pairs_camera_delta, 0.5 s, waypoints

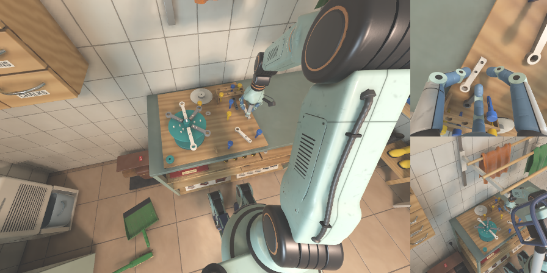R 221 -136 709, 0 50 87, -97 20 -12, 34, tips 0 -25 147, 22 13 147, -21 13 146. Base. Camera 596, 0 -50 -87

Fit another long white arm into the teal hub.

position x=+0 y=+10 z=+20 rotation rx=+0.3 ry=+0.4 rz=+0.3 grip=+1 thumb thumb_x=+0 thumb_y=+0 thumb_z=-1 index index_x=+0 index_y=+0 index_z=+0 middle middle_x=+0 middle_y=+0 middle_z=+0 | base forward=+0 left=+0 turn_left=+0.0
